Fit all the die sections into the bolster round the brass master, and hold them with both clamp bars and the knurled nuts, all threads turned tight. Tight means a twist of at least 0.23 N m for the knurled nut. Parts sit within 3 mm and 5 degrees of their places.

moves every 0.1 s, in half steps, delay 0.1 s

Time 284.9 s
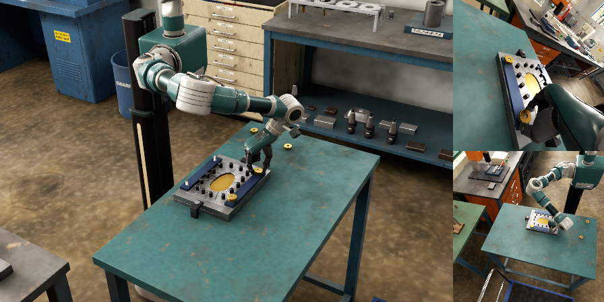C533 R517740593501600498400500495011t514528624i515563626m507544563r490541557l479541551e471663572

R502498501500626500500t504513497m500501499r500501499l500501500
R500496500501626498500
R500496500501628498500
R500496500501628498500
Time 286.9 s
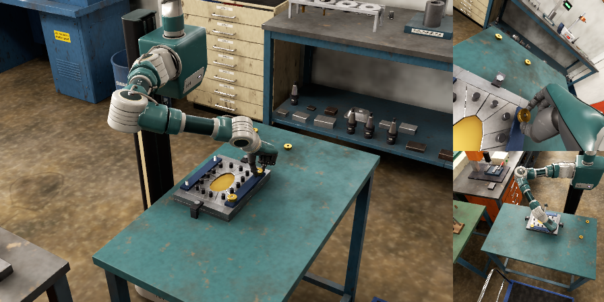C533 R518739593500600500566500575011t513529624i515564626m507545562r490543556l478542551e426667561

hold
R495498507499488502500t506508498i501492498
R495496507499472502500t501501500i500499500
R495494507499444502500t500499500i500501500
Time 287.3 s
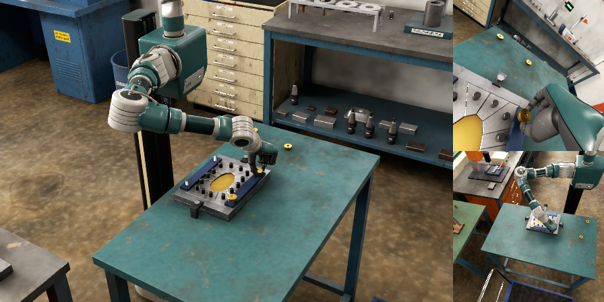C533 R518739593500600499562501578011t513529624i515564626m507545562r490543556l478542551e427667561

R494492504500418500500t500499500i500501500
R498494506500402500500t500498500i500501500
R501498504502400501500t500497500e594502510
R501500504499400502500t500496500i500504499m500499503r500498502l500499502
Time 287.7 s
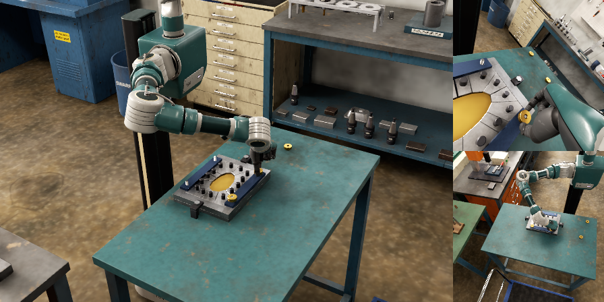C533 R517738593500600499510501600015t513527624i515567626m507545562r490543556l478542551e438668561

R499502502499400502500t501497500m500498507r500499503l501498503
R499504504499400502500i500503500m499499508r500500505l501498506
R499506504500406500500t501499500m499499507r500499506e574498524
R499504504500440500500m500500502r500499503l500500503
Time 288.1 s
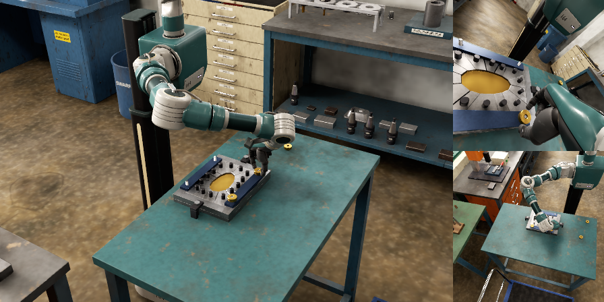C533 R517739593500600499443501582019t514523624i515571626m506543570r490542560l479540556e455668565

R497502501499476502500t501500500i500499500m500500502r500500502l500500502
R497500501m500500502r500500502l500500502
hold
Rm500501502r500500502
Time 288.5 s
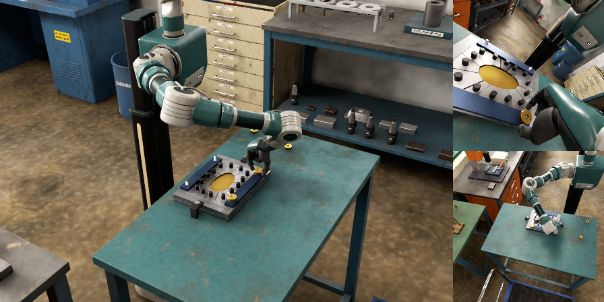C533 R517740593500600499429500570019t515523624i515571626m506543573r490541564l478539559e461667567

Rr500500502
R501500503498500499500r500499501
Rr500499501
R499498504
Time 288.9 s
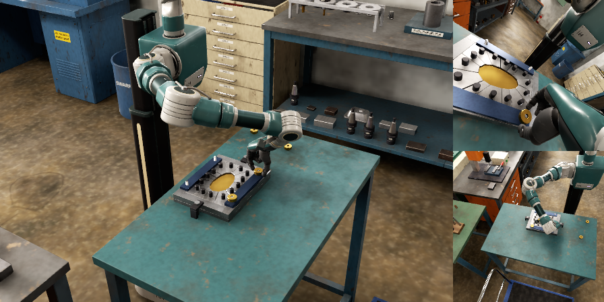C533 R517740593500600499429501570019t515523624i515571626m506544574r490540566l478540559e462667567

R499498504
hold
hold
Rt500505500i500493500
hold
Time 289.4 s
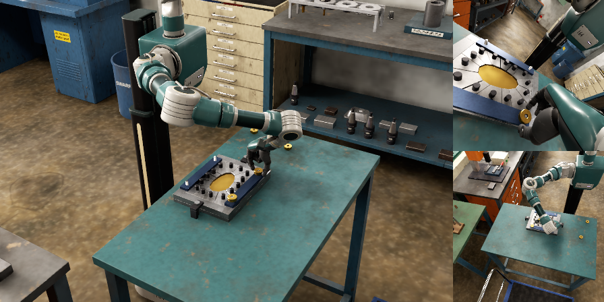C533 R517740593500600499429501570019t515523624i515571626m506544574r490540566l478540559e462667567

Rt500505500i500493500
Rt500500499i501493500
Rt500507498i501490497
R499498502500502500500t502522493i504478491m500500497r500500497l501500498
R500498500500510500500t504535486i506467483
